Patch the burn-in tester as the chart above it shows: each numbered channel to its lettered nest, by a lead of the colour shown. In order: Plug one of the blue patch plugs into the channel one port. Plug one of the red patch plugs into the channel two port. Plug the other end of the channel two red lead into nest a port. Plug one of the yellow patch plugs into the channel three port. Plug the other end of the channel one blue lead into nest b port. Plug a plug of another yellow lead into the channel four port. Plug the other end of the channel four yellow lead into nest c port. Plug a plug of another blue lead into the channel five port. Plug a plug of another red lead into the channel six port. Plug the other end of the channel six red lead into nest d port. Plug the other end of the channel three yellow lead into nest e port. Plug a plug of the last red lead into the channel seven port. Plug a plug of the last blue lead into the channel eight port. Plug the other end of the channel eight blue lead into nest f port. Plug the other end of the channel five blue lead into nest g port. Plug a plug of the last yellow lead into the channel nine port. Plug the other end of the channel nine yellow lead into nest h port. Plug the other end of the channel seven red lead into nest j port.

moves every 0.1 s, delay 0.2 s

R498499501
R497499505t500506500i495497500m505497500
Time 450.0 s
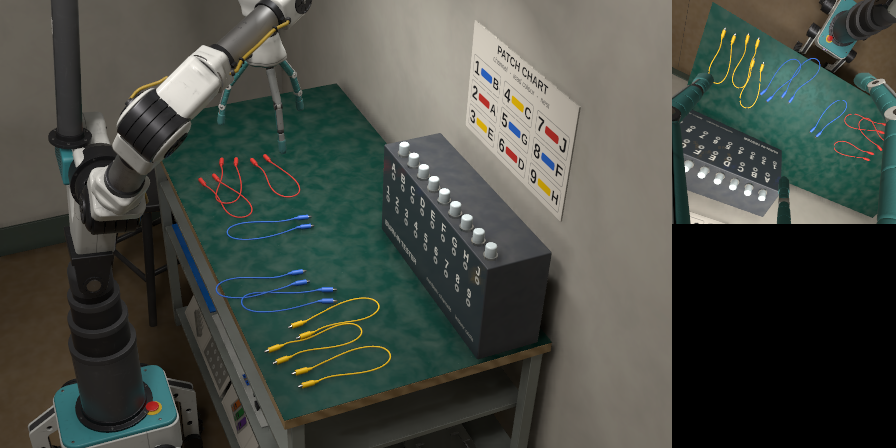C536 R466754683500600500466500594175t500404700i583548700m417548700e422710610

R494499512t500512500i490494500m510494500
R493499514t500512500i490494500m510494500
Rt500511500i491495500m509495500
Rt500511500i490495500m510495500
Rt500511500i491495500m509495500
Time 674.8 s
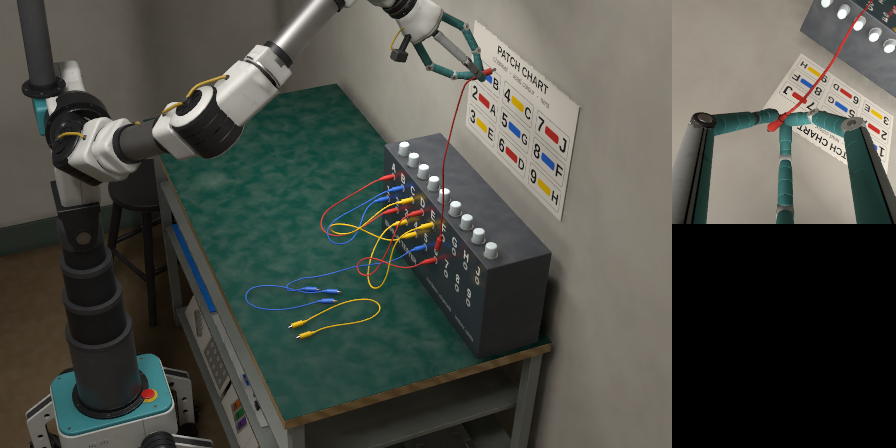C536 R564711656569571513469512594005t500486698i504505696m495505698e444712618

hold
hold
hold
hold
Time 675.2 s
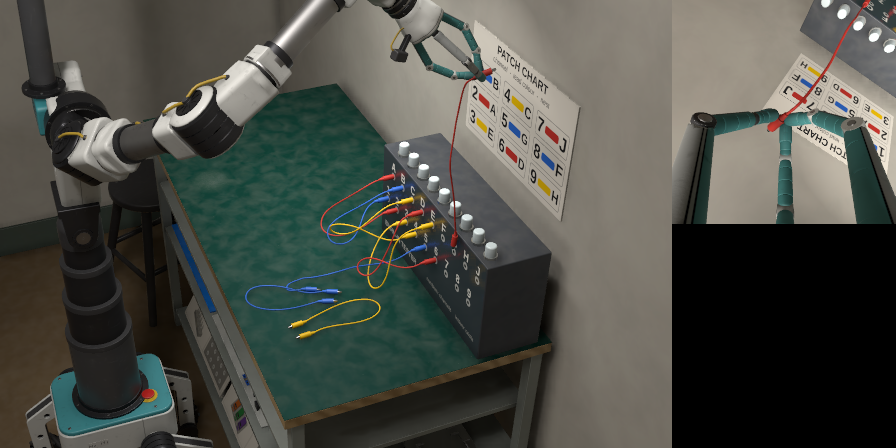C536 R564711656569571513469512594005t500486698i504505696m495505698e444712618

hold
hold
hold
hold
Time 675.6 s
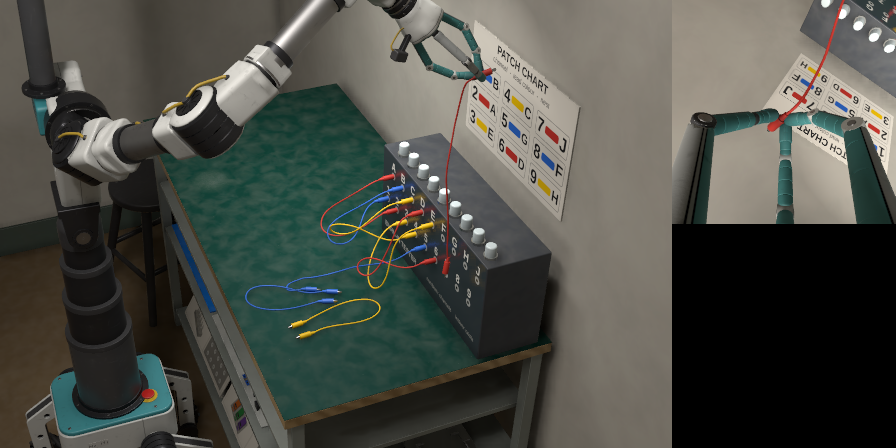C536 R564711656569571513469512594005t500486698i504505696m495505698e444712618

hold
hold
hold
hold
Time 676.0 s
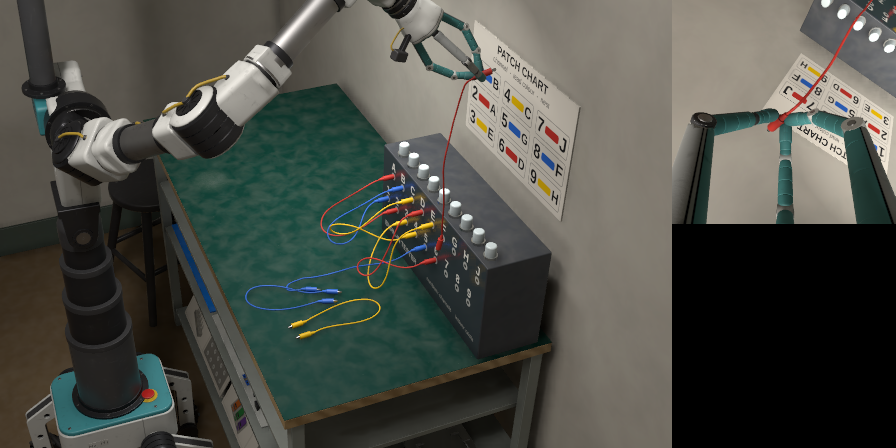C536 R564711656569571513469512594005t500486698i504505696m495505698e444712618

hold
hold
hold
R492501493
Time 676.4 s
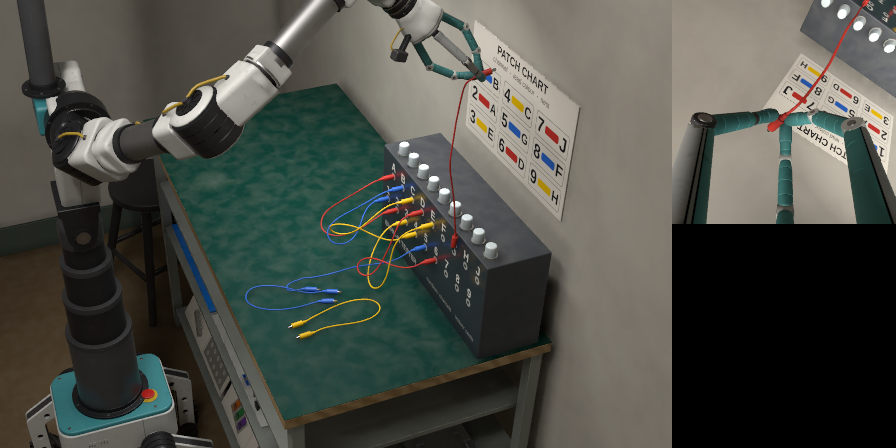C536 R564711656569571513469512594005t500486698i504505696m495505698e444712618

R485505484
R475510470500500501500
R467514459
R461517451500499501500e474529453
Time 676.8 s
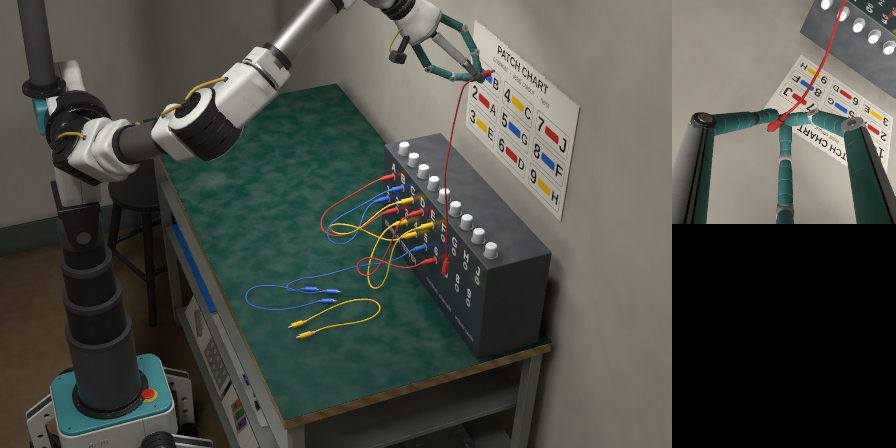C536 R561712652569571513469512594005t500486698i504505696m495505698e442715613

R458519447499499501500e471532453
R456519445e470534455
R456520445499499501500e471538459
R456520446499499502500e470537463
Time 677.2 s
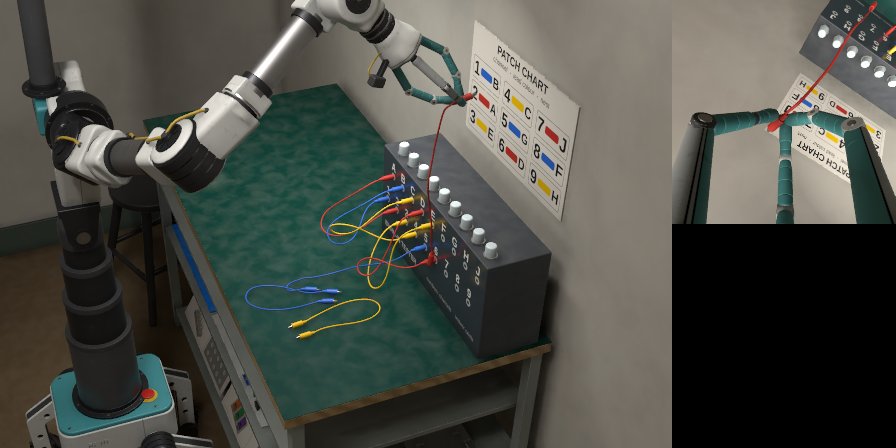C536 R551718637568572513469512594005t500486698i504505696m495505698e433724598

R455521447
R452523451
R449527456499499501500
R445531464
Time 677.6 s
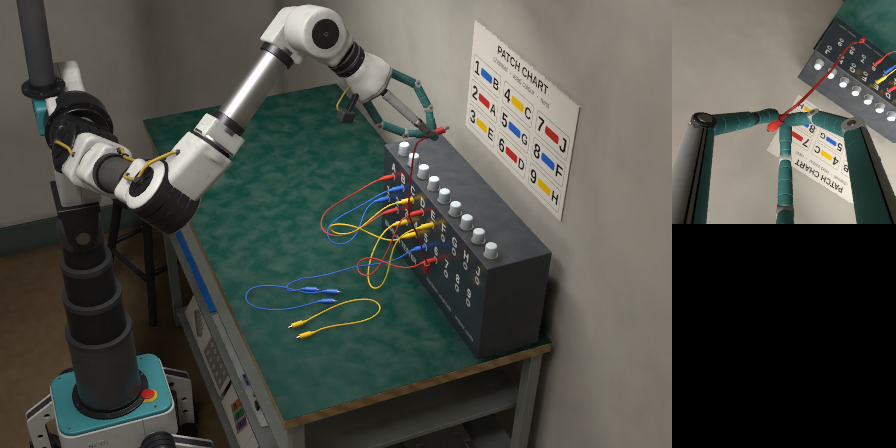C536 R537725620567573513468513594005t500486698i504505696m495505698e423736586

R443533471499499502500
R441535475t500515495i487491494m516489492
R440536477498499502500t500517494i484490492m518487490
R439537478t500519493i482488491m521486489
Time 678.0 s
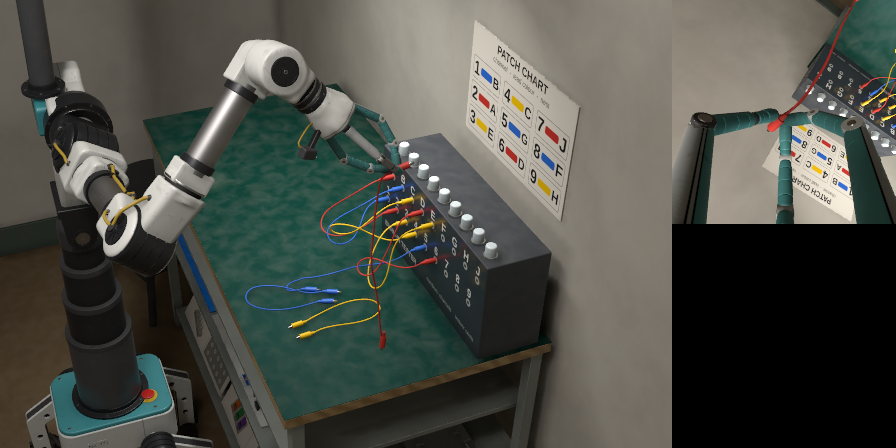C536 R520735608567573513467513594005t500486698i504505696m495505698e413753579

R440537478e458553489
R442540480499499502500e453549491
R448544483498499502500e451546494
R463552491497498503500
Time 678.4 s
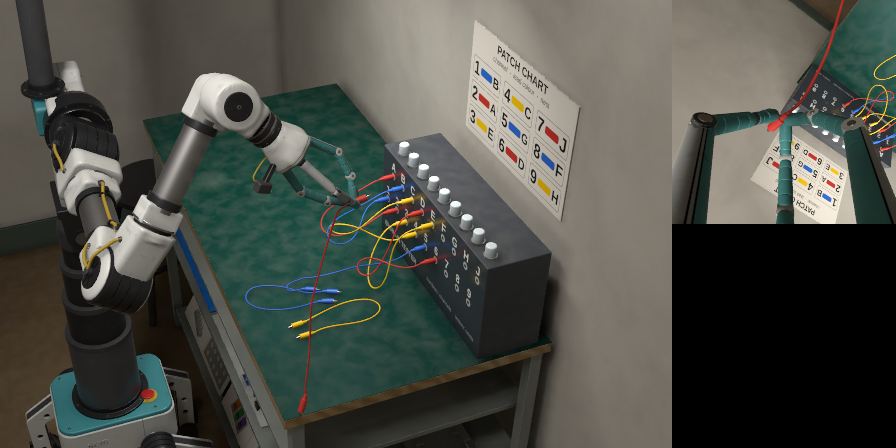C536 R500748600566574513466514593005t500487698i504505696m496505698e401770575

R481557504497498503500t500516495i486490493m517488491
R502552523497498503500t500513496i489492495m513490493
R517543541498498503500
R527532553498498503500e509491499
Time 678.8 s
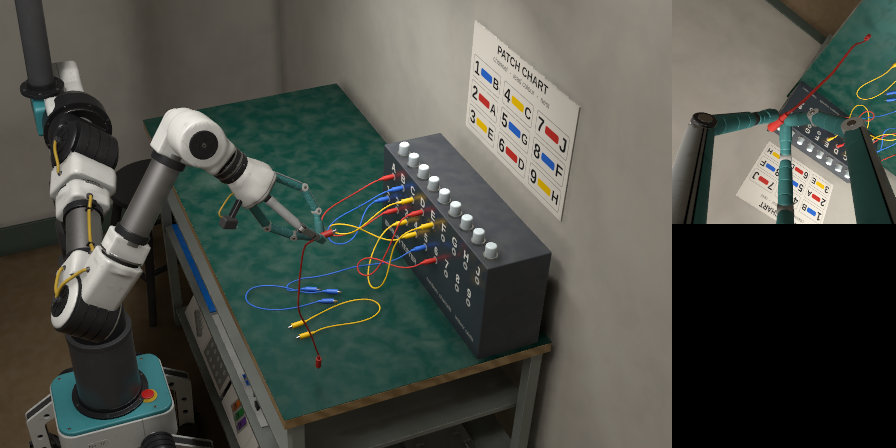C536 R492766599564576512464516592005t500486698i504505696m495505698e388781574

R532526560498498502500e518483499
R533522562498498502500e525478500
R533521563e528473501
R533520563499498501500e532471503
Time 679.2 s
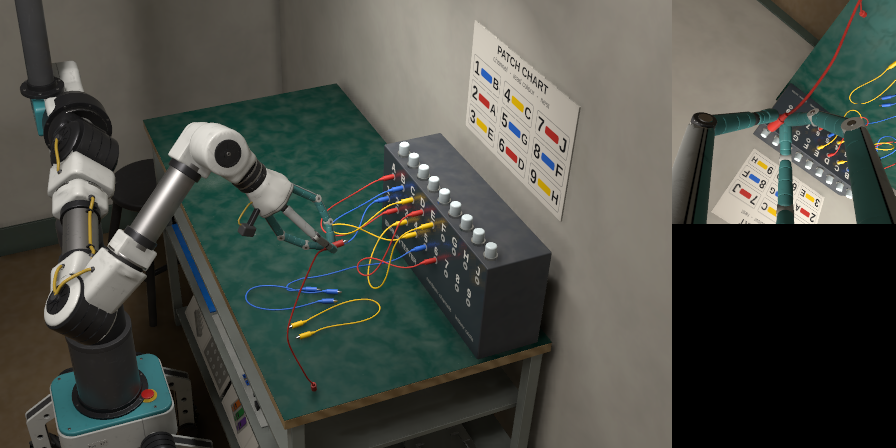C536 R499775613562578511462517591005t500486698i504505696m495505698e393776574

R534522562499499501500
R533525560498498501500
R531531557498498501500
R527541548497498502500
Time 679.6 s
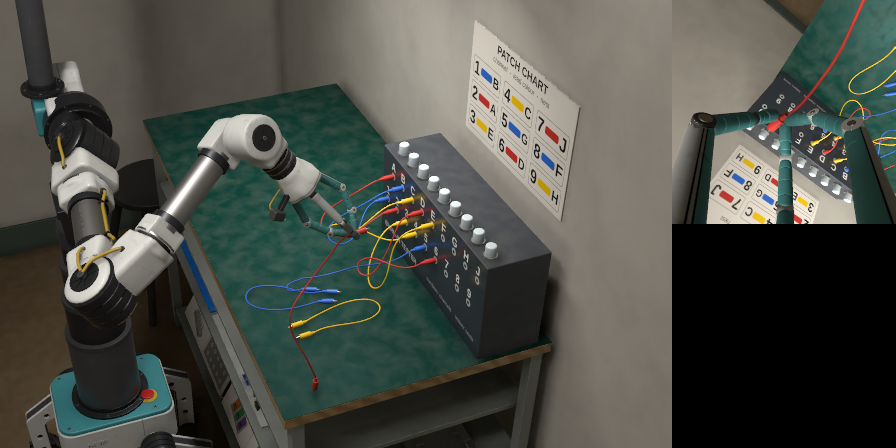C536 R511782633560579511461518590005t500486698i504505696m495505698e405765575

R522552540497497502500
R518560532497497502500
R516564527497497502500
R514566525496497502500t500514496i488491495m515489493e523493511
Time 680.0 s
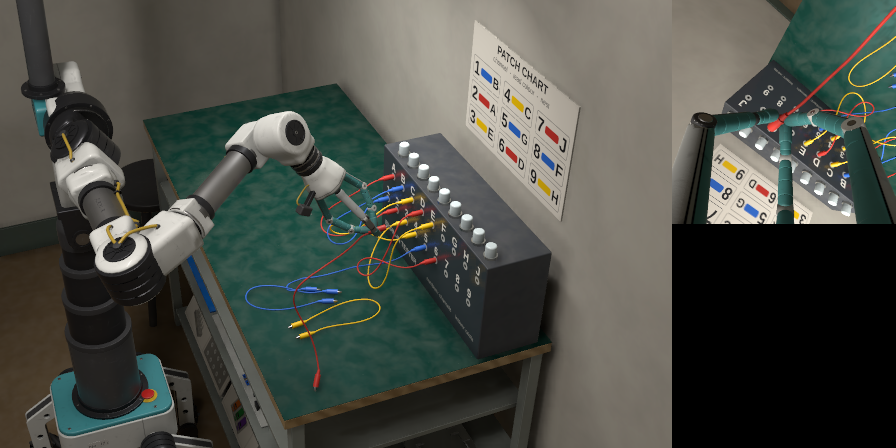C536 R520796648558581509458520589005t500486698i504505696m495505698e415759579

R513566525496497502500t500513496i489492495m514490493e526493513
R512567525496496503500e529495515
R512566524496497503500t500514495i488491494m515489492
R518563525496497502500t500513496i489492495m514490493
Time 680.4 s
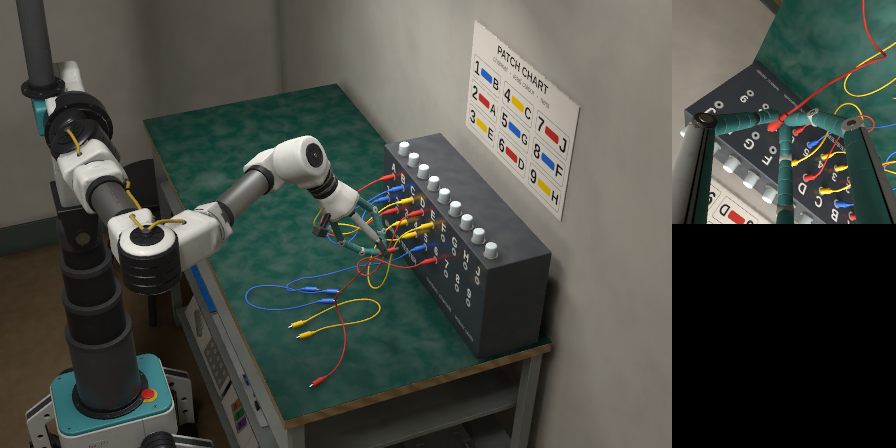C536 R525817656555583507455523586005t500486698i504505697m495505698e424756583

R527556526496497502500
R539542527
R548528526498498501500t500514495i488491494m515489492
R547514523t500516494i485490493m517488491e540493538
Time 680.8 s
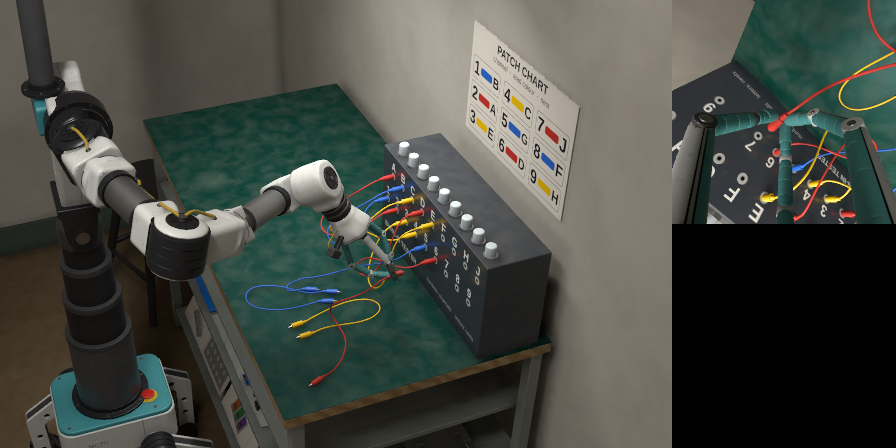C536 R531837663553585505451525584005t500486699i504505697m495505698e437756593

R539506518t500518493i483489491m520486489e530495531
R524500512t500519493i482488491m521485489
R511499506t500512496i489492495m514489493
hold
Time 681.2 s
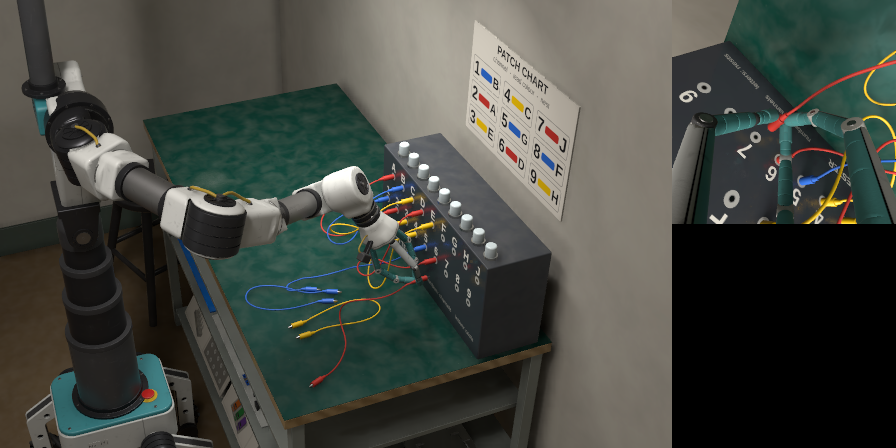C536 R546843670552586505450525583005t500487698i504505696m495505698e448754603

hold
hold
hold
R500498501500501500500t500516494i485489492m518487490
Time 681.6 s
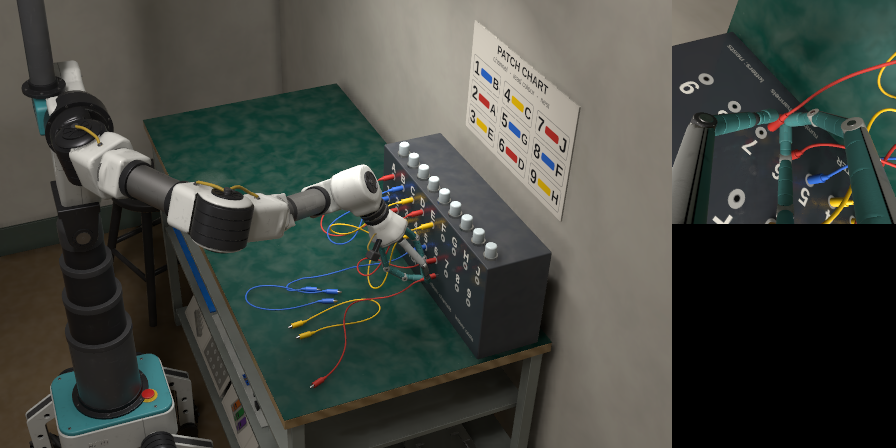C536 R548843671552585505450526583005t500487698i504505697m495505698e448754604

R502497501501503500500t500517494i484489492m519486490
R504497502501504500500
R505497503502505500500m520486490
R506497504502505500500
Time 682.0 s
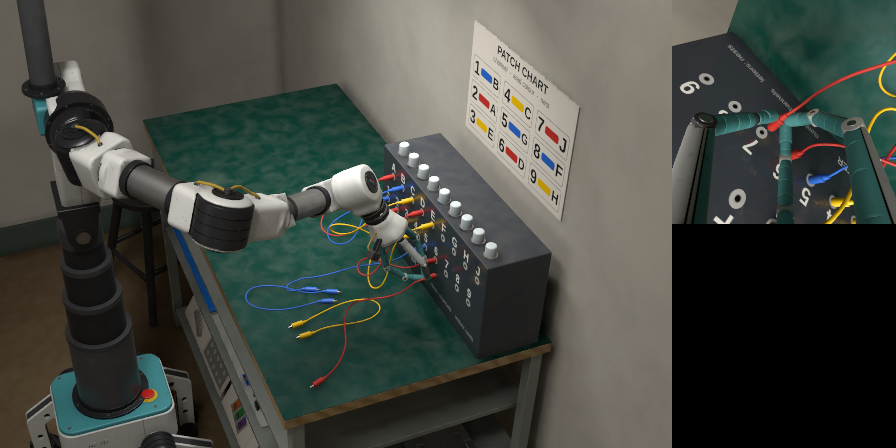C536 R548843671552585505451525584005t500487698i504505696m495505698e449754605

R506497504502504500500
R506497503
R506498503502501501500
R505498502504500501500
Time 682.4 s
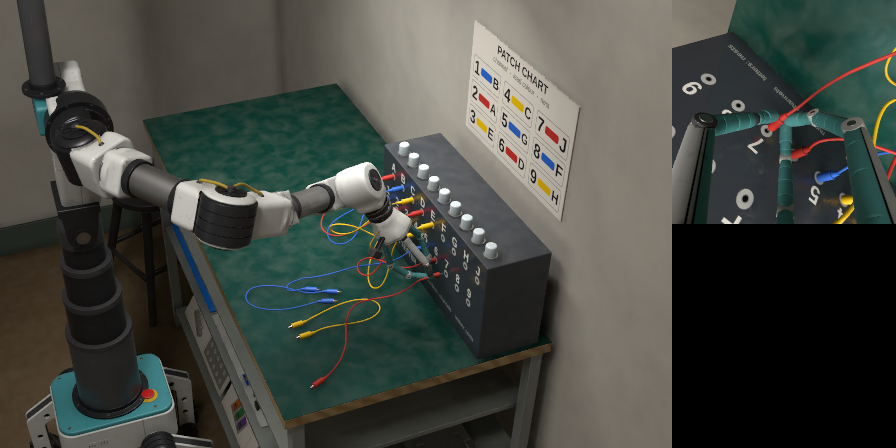C536 R550842672552585504455523586005t500487698i504505696m495505698e450754606

R504498501506500502500
R504497500508500503500
R504496500509500504500t500520493i480487490m522484488
R504496500510500504500t500522491i476485487m525482485
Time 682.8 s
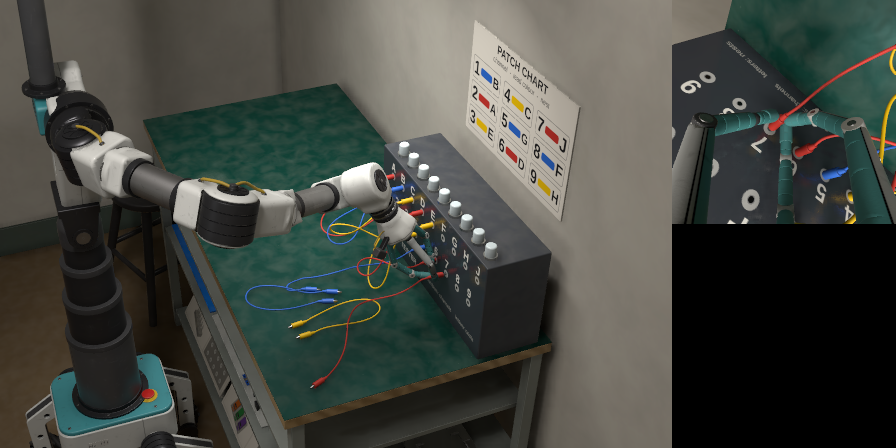C536 R552842672550586507455519588005t500487698i504505696m496506698e450754606

R504496500511500504500t500525490i473483485m528481483
R504496500511500503500
R504497500511500503500
R505497500511500503500
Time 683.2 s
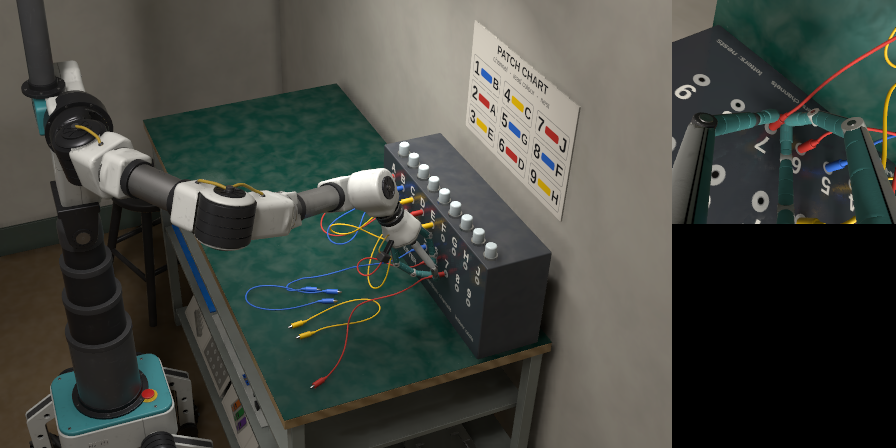C536 R553842673546587517455507589004t500487698i504505696m496506698e449754605

R505496501511500504500
R505496501511500504500
R505496501510500503500
R506496501510500503500e501501501
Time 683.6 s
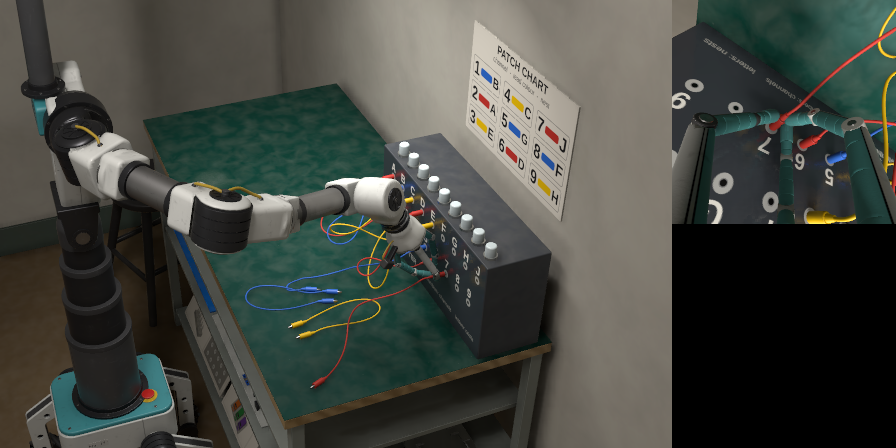C536 R553842672542587526455495589004t500488698i504505696m497506698e448755604

R506496501510500503500i473484485m526480484e500499501
R506496501510500503500
R506497502510500502500
R506497502510500502500
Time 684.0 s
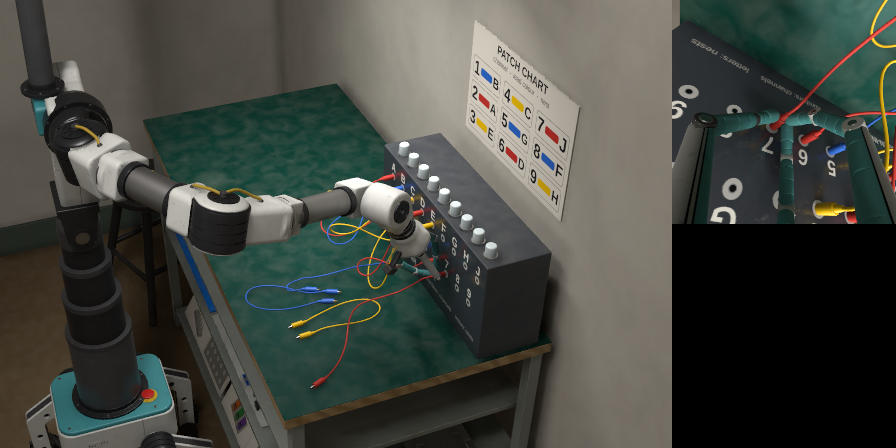C536 R554842672538585535456483588004t500488698i505505696m497506698e448754603

R506496502509500502500
R505495502508500502500
hold
hold
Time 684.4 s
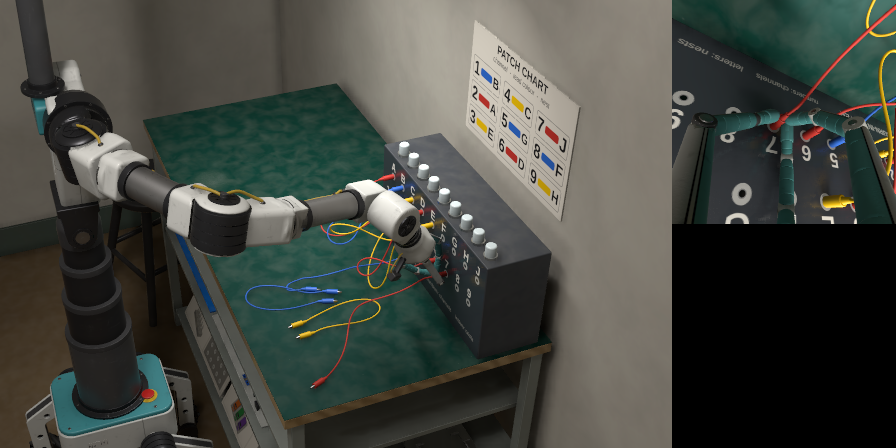C536 R554842673535583544457473586004t500488698i505505696m497506698e448756604

hold
hold
hold
R500495502t500513495i484491493m514488492
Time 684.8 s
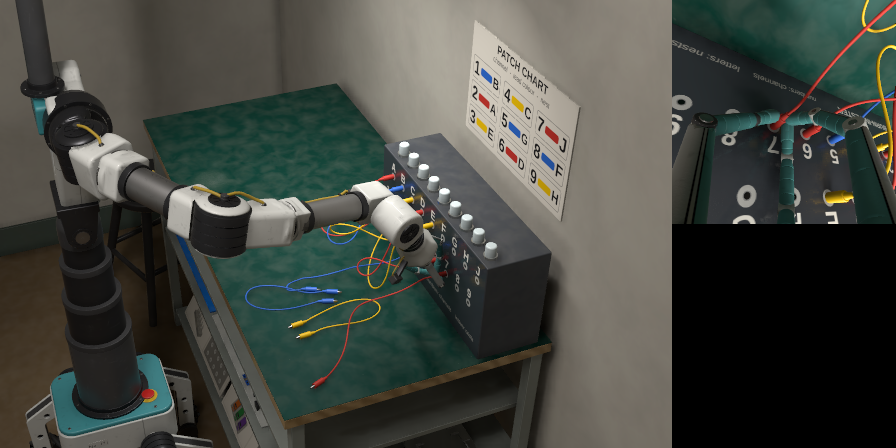C536 R554842673534582546457470585005t500488698i505505697m498506698e448756604

R497495501t500501500i498499500m501499500
Rt500499500i501500500m499500500
R497495501t500499500i501501500m499501500
Rt500499499i501501499m499501499
Rt500499500i501501500m498501500
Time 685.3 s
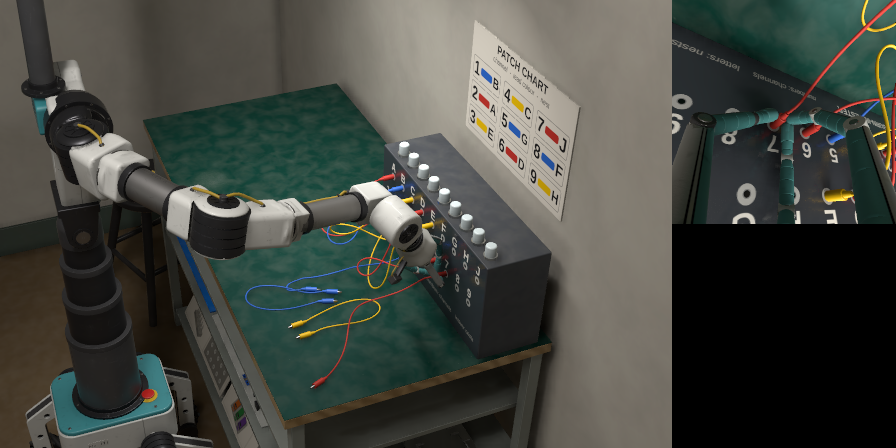C536 R554841673535581547457470585009t500485698i508506697m496507698e447756603

Rt500494500i506503501m491504500
Rt500492501i508503502m489503501
Rt500495501i508503502m490502501
Rt500500501
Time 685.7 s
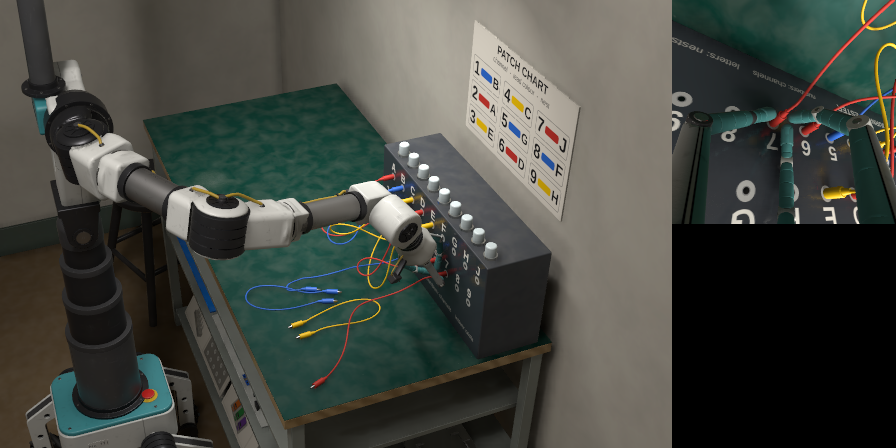C536 R554841673535581547457470585022t500479698i513509698m488510698e447756602

R496494500t500499501i501500501m497499501
R493486498t500504499i494496498m504496499
R482478495499501500500t500502500i501500500m497500501
R467473489498502500500
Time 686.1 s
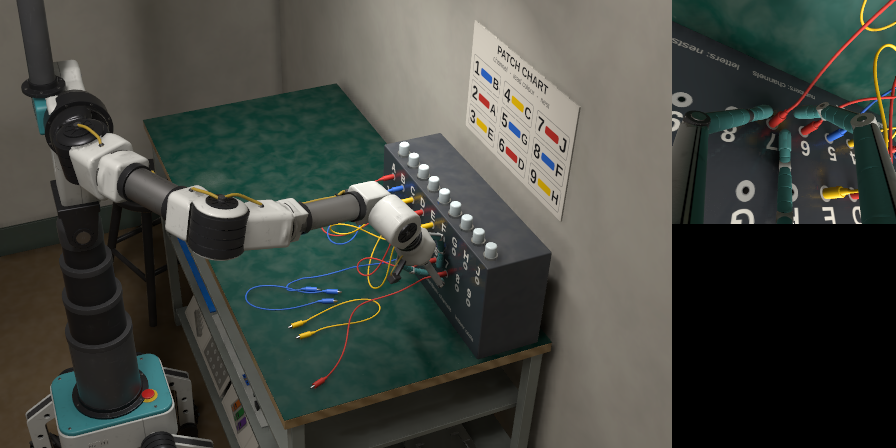C536 R553839672535581547457470585022t500480699i514508698m487508699e446756602

R450478489495504500500
R437487494492506499500
R431502505489509499500
R431516517486511499500
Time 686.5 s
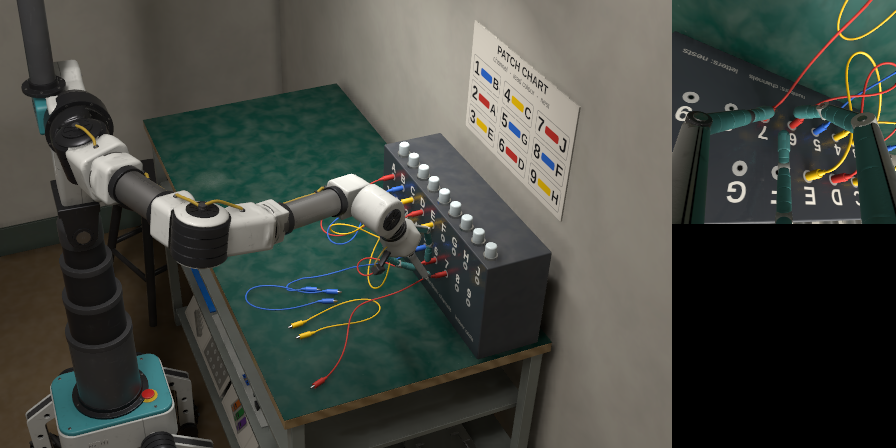C536 R541833669537583542460474588027t500480699i517510699m483510700e436755592

R433526526485513500500
R435531531484513500500e509504506
R437532533484514500500e520504515
R437533532485514501500e530503524
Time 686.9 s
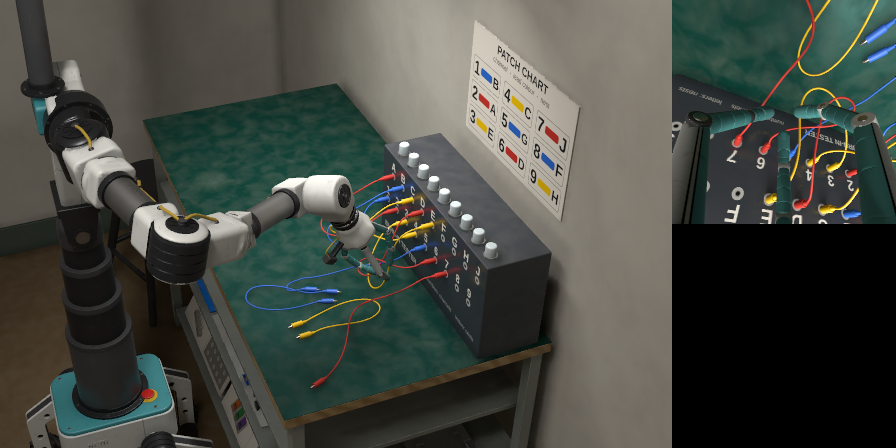C536 R520841674541588523472489595027t500480699i518510699m482510700e432758589

R440536529486512501500e533507528
R445538524489510501500e532510530
R453537518492507501500e524513523
R464533512e514520516
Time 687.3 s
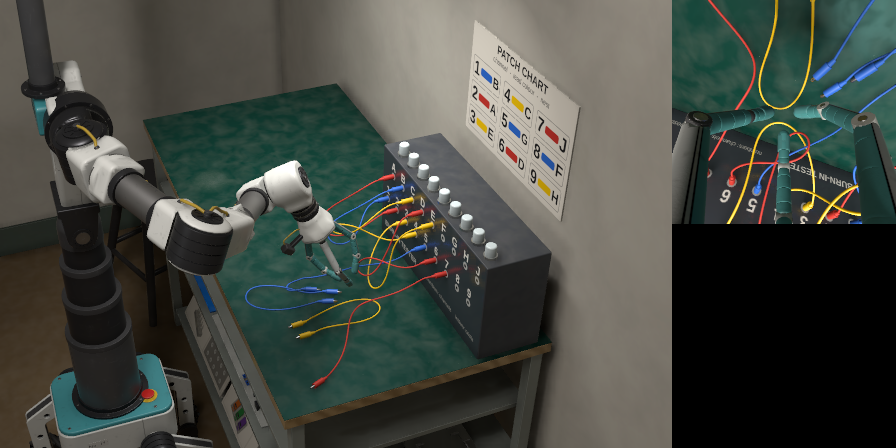C536 R502853681542591503485504599027t500480699i518510699m482510700e442759597

R476524507498502501500e505518506
R486514503
hold
hold
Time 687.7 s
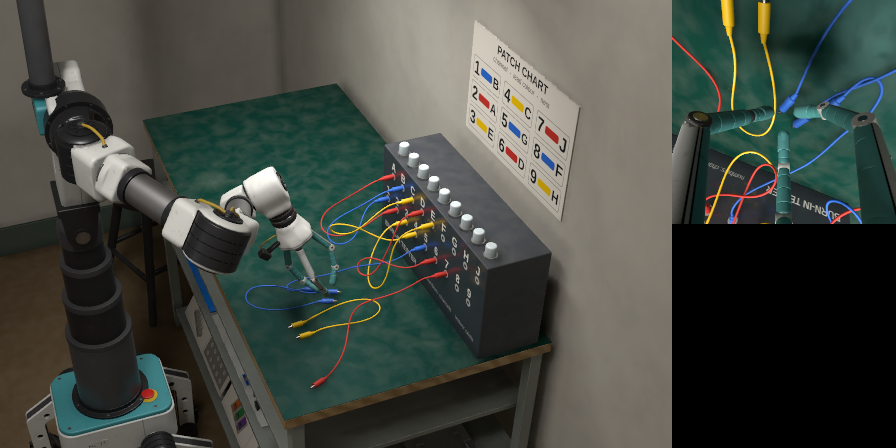C536 R492862684541591498489508599027t500480699i518510699m482510700e446765602

hold
hold
R495499506500502500500
R489499513500504500500
R482499523500506500500
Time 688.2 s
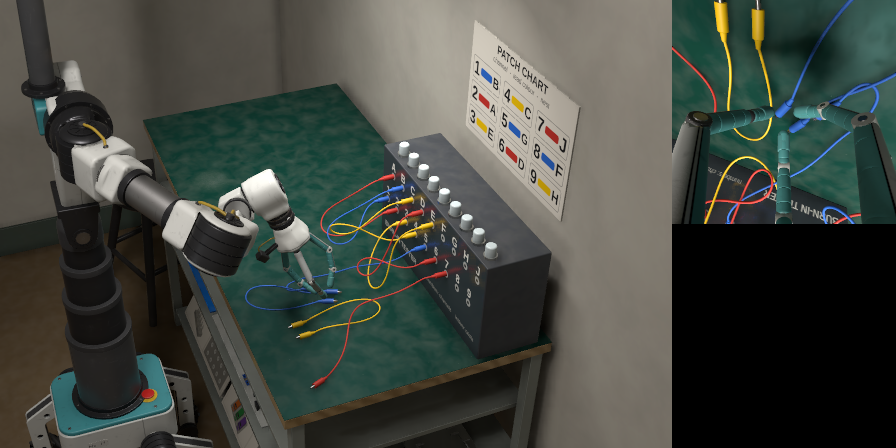C536 R491862685541591497489508599027t500480699i518510699m482510700e446765602

R477499529501508500500
R476499528501508500500
R479499524500507499500
R486498516500505499500
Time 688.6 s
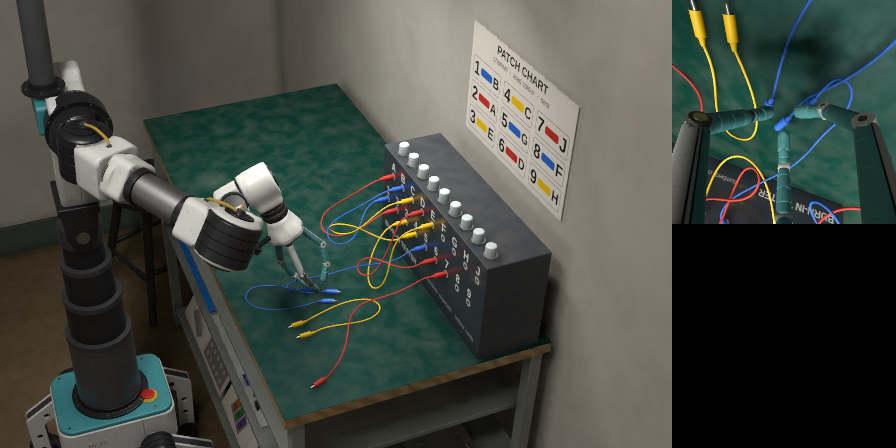C536 R486862692541591495496507600027t500480699i518510699m482510700e452767609

hold
hold
hold
hold
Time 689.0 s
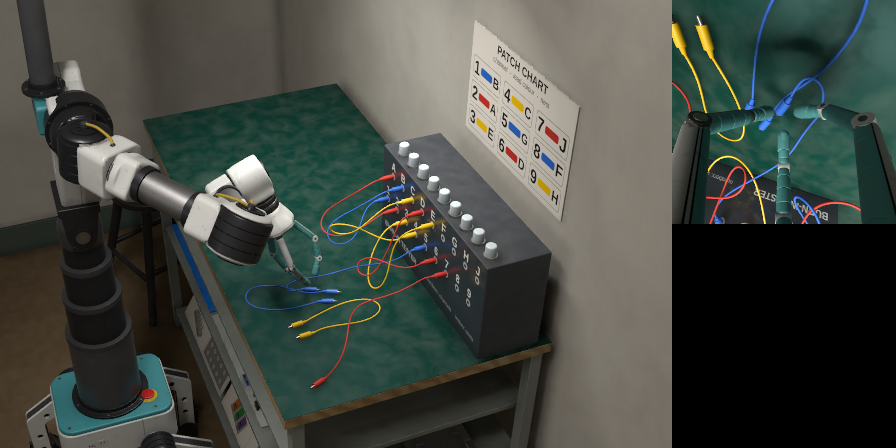C536 R483862695541591493501507600027t500480699i518510699m482510700e455769613

R499507499500500501500
R500515497
R500521497
R500520498
R499515500e500504501
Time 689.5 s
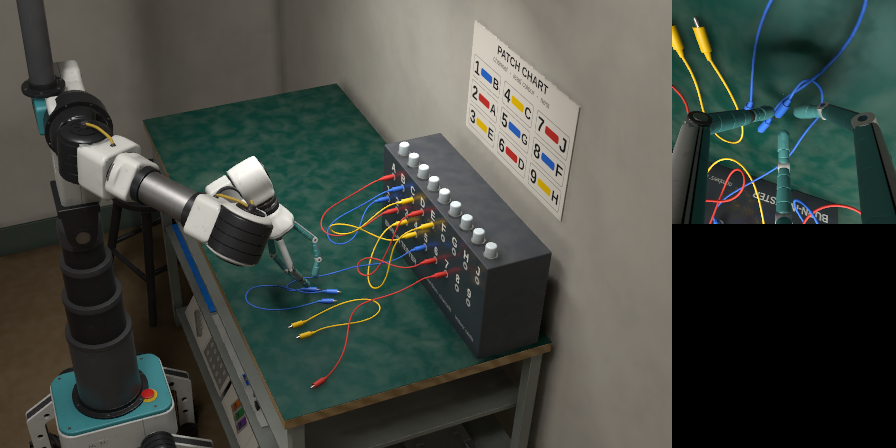C536 R483865695540591493501507600027t500480699i518510699m482510700e455770613

R499509500
Ri504502503
Ri507504504
Ri510505505
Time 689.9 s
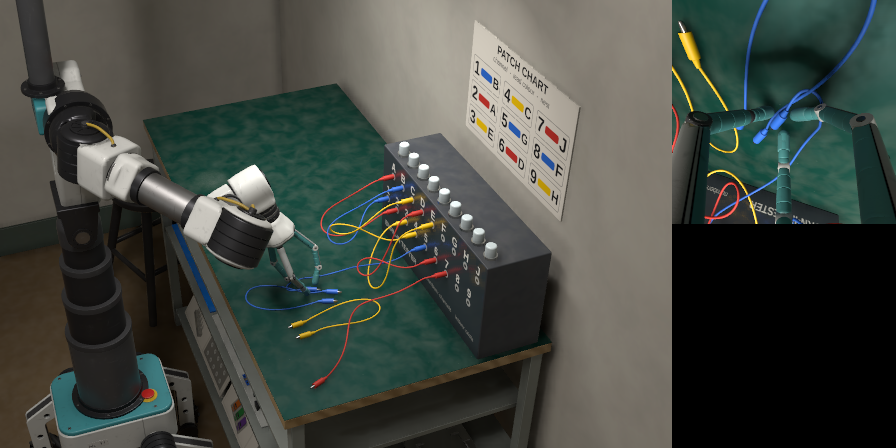C536 R483869695540591494501507600023t500480699i512507696m482510700e455771614

Ri513506506
Ri515506506
Ri516507507
R500504499t500502500i509503505m503498500
R500506499t500505500i503500504m505497500
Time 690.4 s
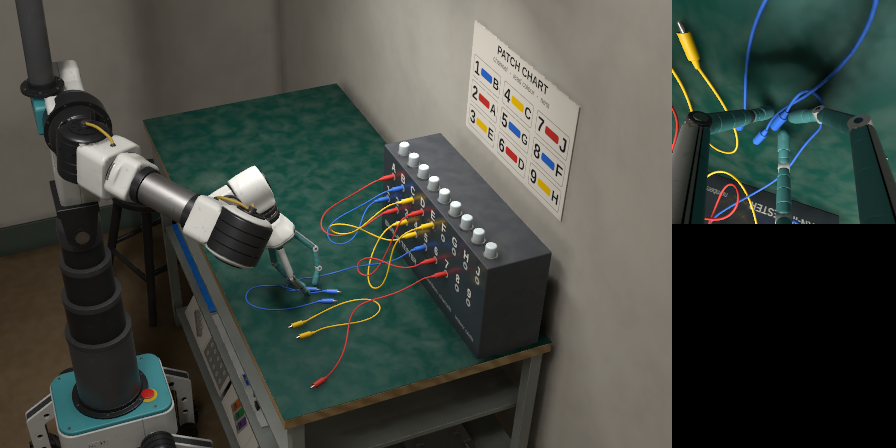C536 R483869695540591494501506600022t500480699i510507697m482510700e455771614

R501508498i502500503
R501511498t500505500i502500503m505497500
R501513498t500501500i506502503m505497500
R501514499t500499501i507502503m505497500
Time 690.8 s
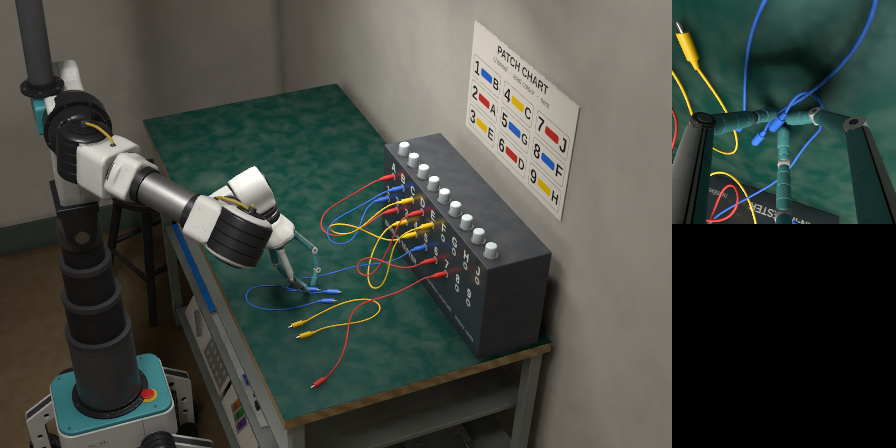C536 R483869694541591494501507600012t500485699i505505696m488507700e455771614

Rt500500501i505500502m502499499
Rt500508498i496495499m511494495
Rt500515495i487490495m520489490
Rt500520493i482487492m524486488
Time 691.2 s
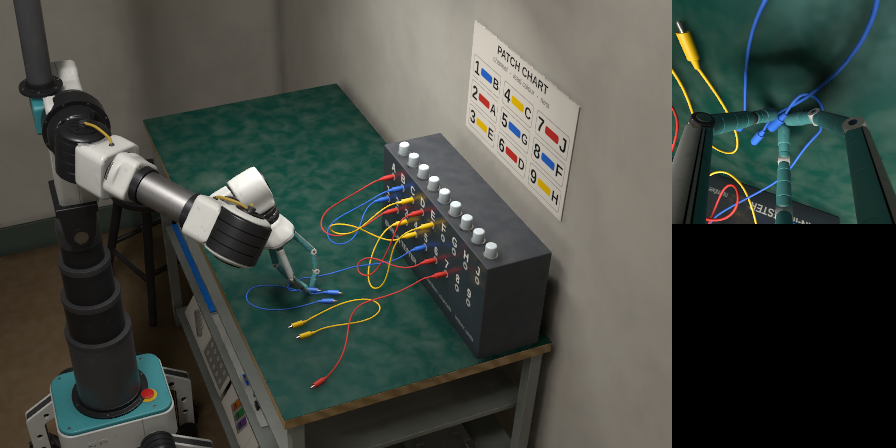C536 R483870694541591493501508600008t500485698i504505696m492505699e455772614

hold
hold
R500512500
R500511500
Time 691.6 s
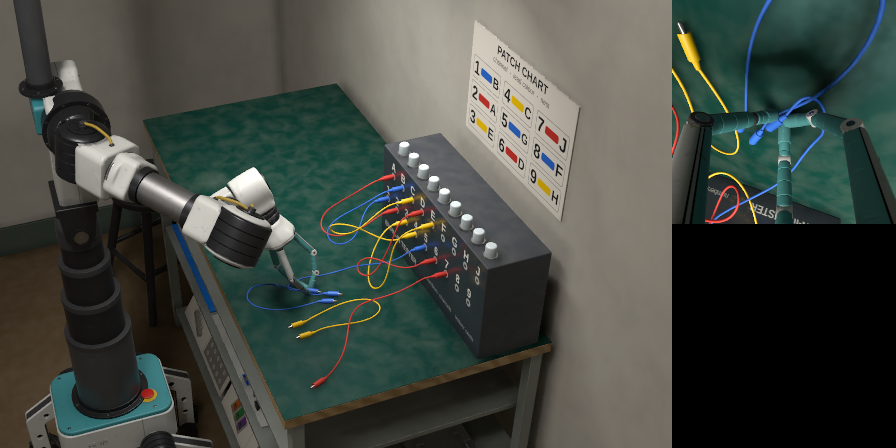C536 R483870694541591493501508600005t500486697i502504696m494504698e455772614

R499503501
R499494501
R499488500
R499484498
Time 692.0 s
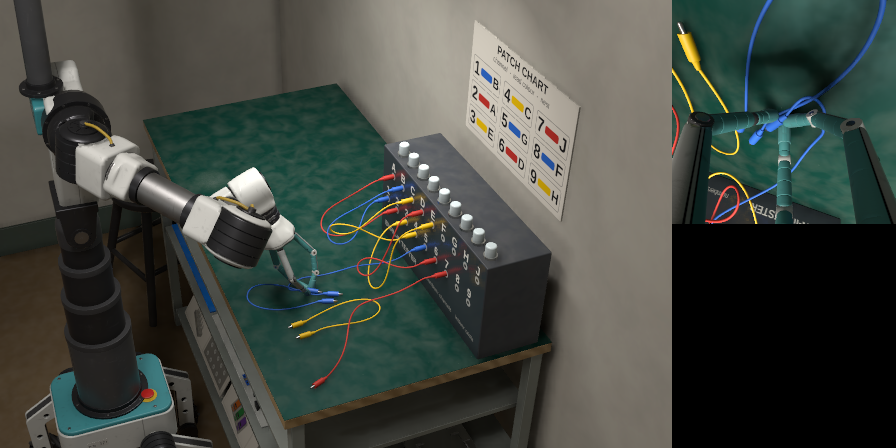C536 R483870694540591493501508600005t500486697i502504696m494505698e455772614

R499485498t500513497i490491496m515490493
Rt500512497i491492496
R499495500m514490493
hold
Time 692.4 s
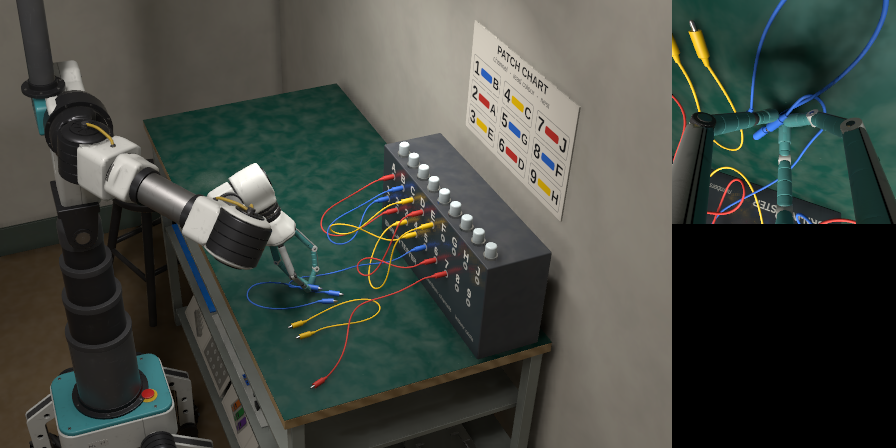C536 R483866693540591493501507600005t500486698i503505697m494505698e454770612

hold
hold
R497498500500507500500
R495498499500514500500
R493498498500522500500
